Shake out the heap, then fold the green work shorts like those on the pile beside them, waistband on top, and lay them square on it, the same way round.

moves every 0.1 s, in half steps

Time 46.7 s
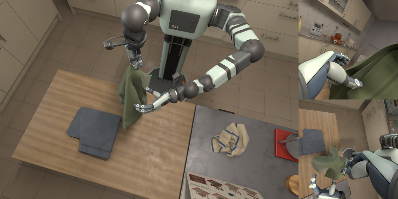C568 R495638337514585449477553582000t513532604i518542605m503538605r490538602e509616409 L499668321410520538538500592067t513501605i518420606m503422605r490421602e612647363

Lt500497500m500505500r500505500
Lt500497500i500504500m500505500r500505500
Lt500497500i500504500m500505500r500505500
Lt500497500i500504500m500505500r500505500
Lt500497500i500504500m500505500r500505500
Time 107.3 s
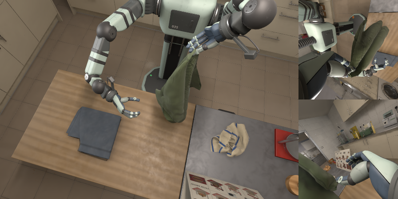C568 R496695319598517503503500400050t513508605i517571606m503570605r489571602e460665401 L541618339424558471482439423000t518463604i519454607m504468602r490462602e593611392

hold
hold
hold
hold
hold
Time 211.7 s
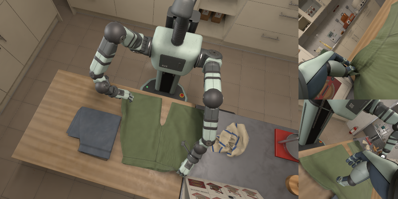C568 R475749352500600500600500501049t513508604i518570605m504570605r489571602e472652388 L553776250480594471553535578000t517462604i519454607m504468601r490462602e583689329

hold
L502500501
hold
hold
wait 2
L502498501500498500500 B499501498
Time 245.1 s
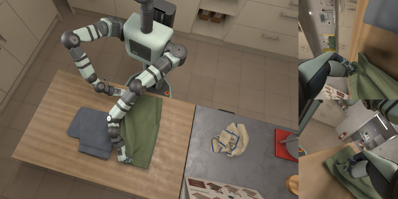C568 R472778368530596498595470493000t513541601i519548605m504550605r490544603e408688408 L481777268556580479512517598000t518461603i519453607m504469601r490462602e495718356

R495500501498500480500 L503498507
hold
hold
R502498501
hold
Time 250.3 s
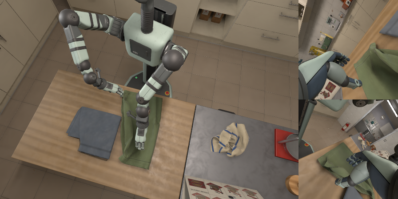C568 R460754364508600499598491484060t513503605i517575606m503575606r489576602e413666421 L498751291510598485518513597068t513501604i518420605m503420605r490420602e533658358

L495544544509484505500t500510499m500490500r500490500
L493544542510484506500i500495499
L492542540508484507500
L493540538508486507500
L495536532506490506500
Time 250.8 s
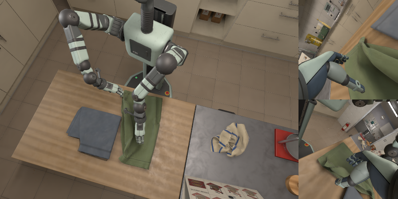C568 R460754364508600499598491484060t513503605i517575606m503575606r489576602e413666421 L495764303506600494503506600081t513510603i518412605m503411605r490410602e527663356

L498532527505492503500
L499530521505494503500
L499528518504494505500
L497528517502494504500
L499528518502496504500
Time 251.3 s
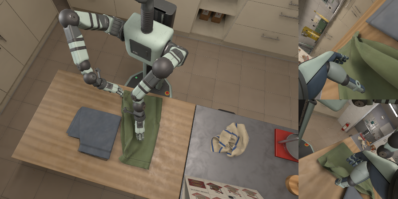C568 R460754364508600499598492484060t513503605i517575606m503575606r489576602e413666421 L494772308503600498496502600081t513511603i518413605m503411605r490410602e523667354

L499526518502496504500
L500524516503494502500
L499516509502496501500
hold
L502498501
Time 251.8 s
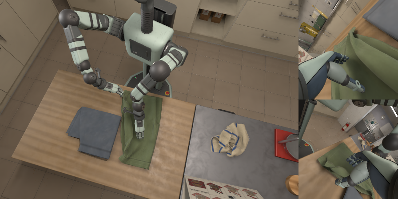C568 R460754364508600499598491484060t513503605i517575606m503575606r489576602e413666421 L494778311501600500493500600081t513511603i518413605m503411605r490410602e521670353

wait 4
L500500500
hold
hold
hold
L502500501
L502504501
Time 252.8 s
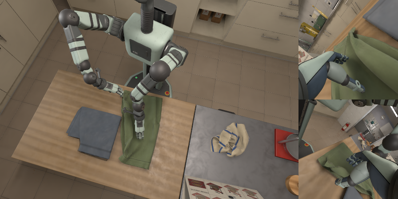C568 R460754364508600499598491484060t513503605i517575606m503575606r489576602e413666421 L494778311501600500493500600081t513511603i518413605m503411605r490410602e521670352

L502508501
L502508501
L501508503
L501508503
L502506501
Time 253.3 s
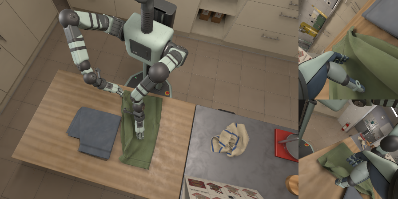C568 R460754364508600499598491484060t513503605i517575606m503575606r489576602e413666421 L494781311501600500493500600081t513511603i518413605m503411605r490410602e520672352

L502506501
L502508501
L502508501
L499508502
L499508502
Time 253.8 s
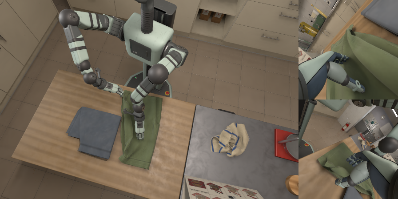C568 R460754364508600499598491484060t513503605i517575606m503575606r489576602e413666421 L494783311501600500493500600081t513511603i518413605m503411605r490410602e519674351

L502498501i500498499
hold
hold
hold
Li500496499
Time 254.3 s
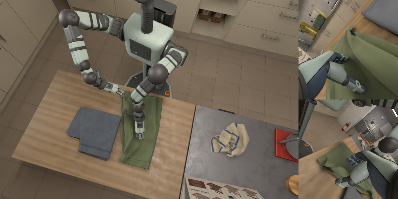C568 R460754364508600499598491484060t513503605i517575606m503575606r489576602e413667421 L494783311501600500493500600081t512511603i518414605m503411605r490410602e519674351

L501500503m501499500
Li500496498
L496496502i500499499
L490492501501500503500i500501500
L486490501
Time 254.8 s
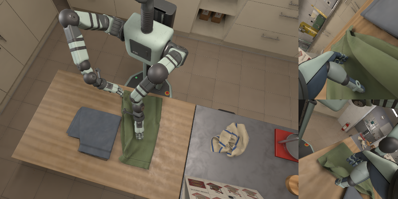C568 R460754364508600499598491484060t513503605i517575606m503575606r489576602e413666421 L493782311500600500493500600081t512511603i518410603m504410605r490410602e519674351

L484492500
L481496500m499501500
L478498501
L478500501
L478500498
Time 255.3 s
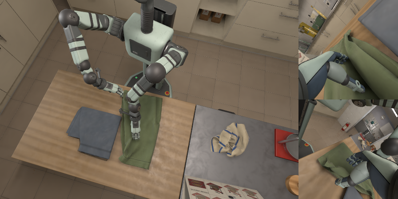C568 R460754364508600499598491484060t513503605i517575606m503575606r489576602e413666421 L487781311500600500492500600081t513511603i518411604m503410605r490410602e516674352

L478498498
L478498501
L478498501
L479498499
L479500499
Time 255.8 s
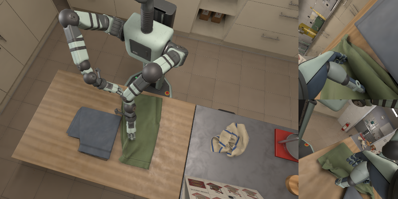C568 R460754364508600499598491484060t513503605i517575606m503575606r489576602e413666421 L480781310500600500492500600081t513511603i518411604m503410605r490410602e512676354

L479500499500502500500
L486498501
hold
hold
hold
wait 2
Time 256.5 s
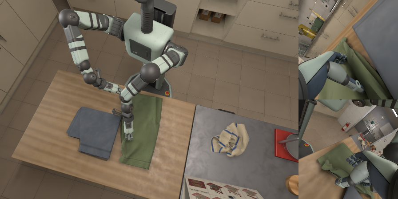C568 R460754364508600499598491484060t513503605i517575606m503575606r489576602e413666421 L477781310500600501493499600081t513511603i518411604m503410605r490410602e510677354

R512502500502512501500t500498500i500502500m500502500r500502500 L495496501
R523506497501524503500t500495500i500505500m500505500r500505500 L488494500
R526508495501528503500t500492500i500509500m500508500r500508500 L487492499498498499500
R526508495501528503500t500490499i500510499m500510499r500510500 L488490500
R526508495501528503500t500491498i500508498m500510499r500509500 L487488499
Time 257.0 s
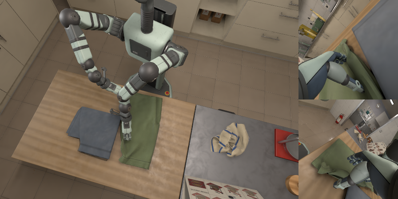C568 R464755363506600498593493465076t512495604i518585606m503583606r489584602e414665421 L474780310500600500492500600081t513511603i518411604m503410605r490410602e509677356

R528506496501528503500t500494499 L487488499
R525508497502528504500 L488486500
R525508497501528503500 L488484500
R526506495501528503500 L488486500
R526506495501528503500 L487486502
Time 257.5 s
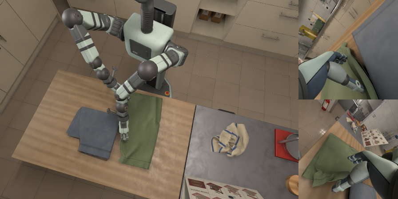C568 R471758361504600498581496441081t512489603i517586605m503590605r489590602e419663418 L470776309500600500492500600081t513511603i518411604m503410605r490410602e508677357

R528508496501528503500 L486486501
R526508495501528503500 L486488501
R526508495501528503500 L484492500
R525508497501528503500 L482494499
R525510497503528502500 L481496500
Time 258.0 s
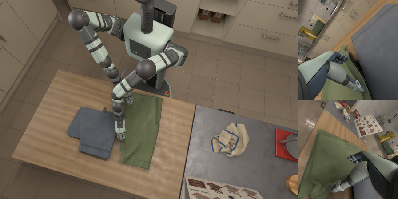C568 R479761360501600499560499420081t512489603i517585605m503590605r489590602e431660412 L465774309500600500492500600081t513511603i518411604m503410605r490410602e505677359

R525514494503528502500 L481496500
R523520493499526502500 L481496500
R523526493499524502500 L481496500
R522532495500522500500 L481496500
R522536495500522500500 L484496500
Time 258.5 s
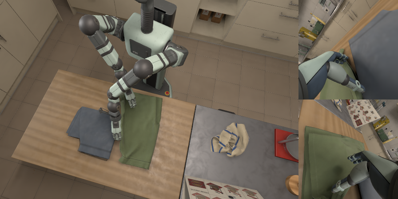C568 R484767358500600500541500409081t512489603i517585605m503590605r489590602e441662406 L460773309500600500492500600081t513511603i518411604m503410605r490410602e502679360

R520534494500522500500 L490498501
R518532494499522502500 L495498501
R511528497
R507524500500504500500
R502524501e491526480
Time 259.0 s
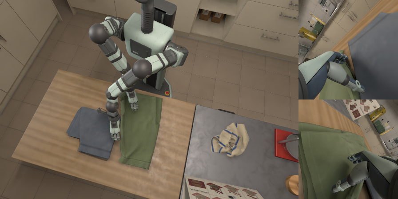C568 R488775356500600500528500404081t512489603i517585605m503590605r489590602e450667399 L458773309500600500492500600081t513511603i518411604m503410605r490410602e501680361

R501522503e481530481
R501520503e482528484
R501520503e486526484
Re490516489
hold
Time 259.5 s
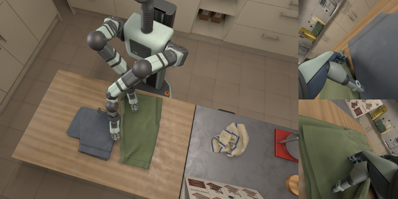C568 R488781356500600500527500404081t512489603i517585605m503590605r489590602e447673395 L458773309500600500492500600081t513511603i518411604m503410605r490410602e501680361

hold
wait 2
R500500500
hold
hold
R499498502
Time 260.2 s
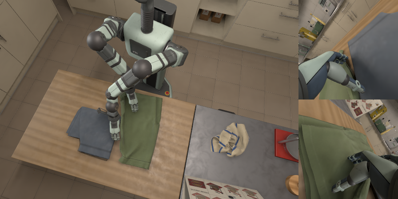C568 R488781356500600500527500404081t512489603i517585605m503590605r489590602e447674395 L458773309500600500492500600081t513511603i518411604m503410605r490410602e501680361

hold
hold
hold
R502500501
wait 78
R491498504
R480498506
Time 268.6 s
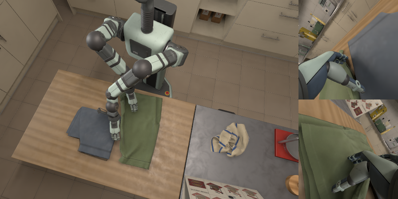C568 R486781356500600500528500404081t512489603i517585605m503590605r489590602e446673395 L458773309500600500492500600081t513511603i518411604m503410605r490410602e501680361

R474500508
R476500509
R477500507
R477500507
R477500507
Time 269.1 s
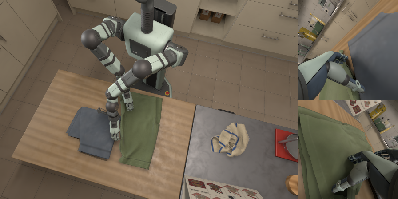C568 R480781358500600500528500404081t512489603i517585605m503590605r489590602e440673397 L458773309500600500492500600081t513511603i518411604m503410605r490410602e501680361

R477498507
R477498507
R475500506
R474500508
R477500507
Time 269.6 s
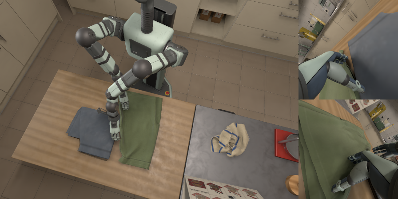C568 R472781359500600500527500404081t513489603i517585605m503590605r489590602e433673399 L458773309500600500492500600081t513511603i518411604m503410605r490410602e501680361

R477500507498500499500
R479500508
R480498506
R481498505
R481498505
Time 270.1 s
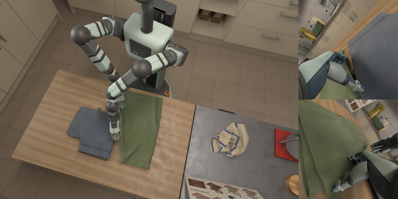C568 R466781360500600500527499404081t513489603i517585605m503590605r489590602e427673402 L458773309500600500492500600081t513511603i518411604m503410605r490410602e501680361

R480500506
R481500505
R482500506
R482498506
R482498506
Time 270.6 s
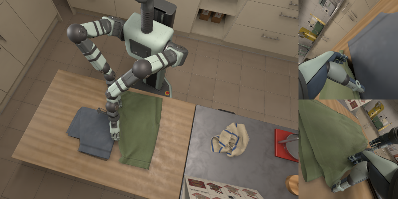C568 R461781362500600500528499404081t513489603i517585605m503590605r489590602e422673405 L458773309500600500492500600081t513511603i518411604m503410605r490410602e501680361

R481498505
R482500506
R491500504
hold
hold
hold
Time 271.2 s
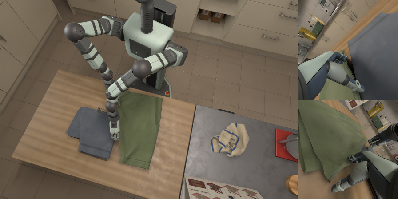C568 R458781362500600500527499404081t513489603i517585605m503590605r489590602e419674408 L458773309500600500492500600081t513511603i518411604m503410605r490410602e501680361

R502498501
hold
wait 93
R502492504500496500500t500506502i500501500m500498501r500499500 L507490488497512501500t500498500i500505501m500502500r500502500
R502484504500494500500t500510501i500497500m500494500r500495500 L513480475495524501500t500495501i500510501m500505500r500505500
R504480505502494501500t500512501i500494500m500491500r500492500 L515476472495526501500t500492501i500509501m500508500r500508500
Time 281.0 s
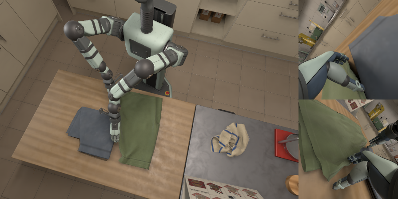C568 R458779363500600500530500405076t513496605i517583606m503586605r489587602e419672409 L459770305500600497504503600079t513507604i518418605m503414605r490413602e504678360

R504480505502494501500t500512500i500491500m500489500r500490500 L515476472495526501500t500491501m500505500r500509500
R503480507500494500500t500503500i500491500m500489500r500490500 L516476470495526501500i500502500m500505500r500504500
R501480505500494500500t500504500i500497500m500495500r500495500 L515478472495526501500i500503500m500501500r500504500
R502482504500494500500i500497500m500495500r500495500 L514478469493526500500t500489501i500507501m500504500
R506486506500494500500t500510500m500499500r500495500 L514482469495528501500t500498500i500502500
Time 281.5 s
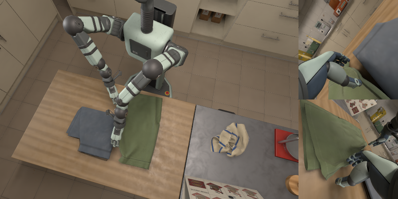C568 R458774364500600500536500407057t513505605i517574606m503574605r489575602e418668413 L463765296498600492529508595060t513496605i518425606m503420605r490421602e513672356

R506490506t500501500i500501500m500499500r500499500 L516490465493528503500t500496500i500503500m500506500r500504500
R506494506500496500500t500502500i500498500m500496500r500498500 L517496464493526503500t500499499i500504499m500508500r500507500
R508498507500496500500t500503500i500494500m500493500r500495500 L518502462495526504500t500497500i500505500m500505500r500506500
R508502507500496500500t500507500i500491500m500490500r500491500 L517504461495526504500t500496500i500505500m500505500r500504500
R509502508499494502500t500504500i500490500m500495500r500490500 L516504458495526504500t500499500i500502500m500501500r500504500
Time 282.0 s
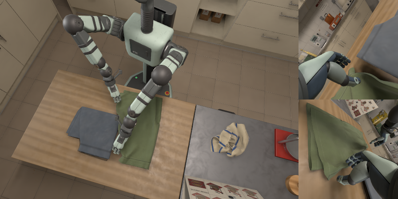C568 R460774365500600500540500408042t513512605i517567606m503566605r490567602e418667414 L467765285492599489552514584050t513492605i517431605m503428605r490428602e523674349

R508502510t500503500i500496500m500495500r500495500 L516504458495528504500t500488499i500507500m500503500
R508502507500496500500t500504500i500496500m500496500r500496500 L517504461495528504500t499500500i500501500m500501500r500501500
R508502507501496498500 L518504462495526504500t500499500r500501500
R506502509500496500500t501510498i500492498m500497499 L517504461493526503500m500502500
R506502509500496500500t502524493i500485496m500493498 L516504463493526503500
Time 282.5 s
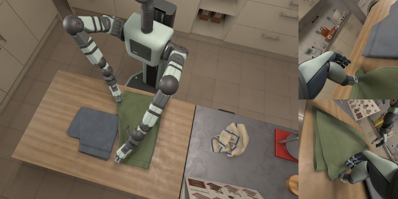C568 R462775367499600500543500410027t513520604i517559605m503561605r490562602e418668413 L470766273486598487571520567045t513489605i518433605m503431605r490431602e531681341

R506500506500496500500t500499500i500501500m500500501 L511502478496516502500
Rm500502501
hold
R498498503
hold
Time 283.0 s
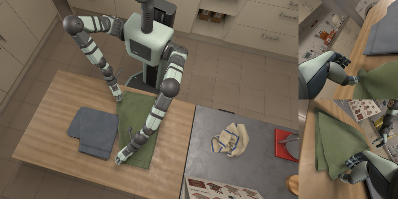C568 R462775368500600500544501410032t513517604i517562605m503562605r490562602e418668413 L471766271484598486574521564045t513489605i518432605m503432605r490431602e533684339

hold
R499502502500504500500 L495508497507500492500t500498500i500501500r500502500
R497506501498508499500 L489518491515500483500t500493499i500504500m500502500
R497510501498510499500 L485522491518500478500t500498500i500501500m500501500
R497508501500510500500 L485520491518500478500t500501500m500501500
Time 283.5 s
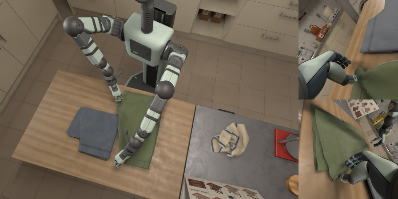C568 R461776367500600500539500408032t513517604i517562605m503562605r490562602e418669412 L469771269497600497576504565040t513486604i517434605m503433605r490433602e528690339

R497508501500510500500 L486520492517500480500m500501500
R499508502500510500500 L490520494516500482500
R501508503 L494520499510498487500
R499508502 L497518501
R499508502 L497516501500500500500
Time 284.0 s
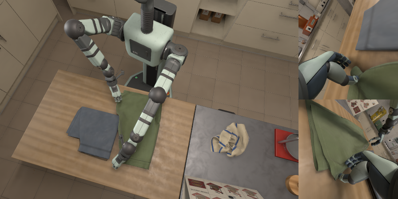C568 R461779367500600500534500406032t513517604i517562605m503562605r490562602e419670410 L467776267508599507575489566042t513488604i518434605m503433605r490433602e520704338

R501510503 L499518502
R502510501 L501520503
R502508501 L501518503
R501504503 L501508503
R501502503
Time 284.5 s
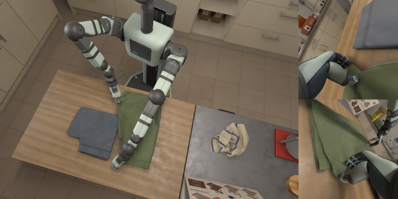C568 R461781367500600500534500406032t513517604i517562605m503562605r490562602e419673408 L467781267508599507575489565042t513488604i518434605m503433605r490433602e520709338

L501498505
hold
hold
R501502503 L501500503
R501504503 L501504503
R501506503 L502506504
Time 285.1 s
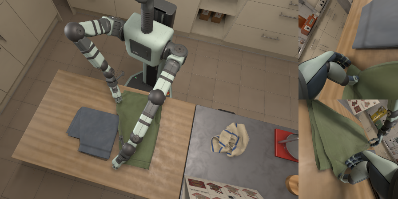C568 R461782367500600500534500406032t513517604i517562605m503562605r490562602e419673408 L467781267508599507575489565042t513488604i518434605m503433605r490433602e519710338

R500506500 L502504504
R500506500 L502504504
R501506503 L502506504
R501498503 L502498504
Ri501500500
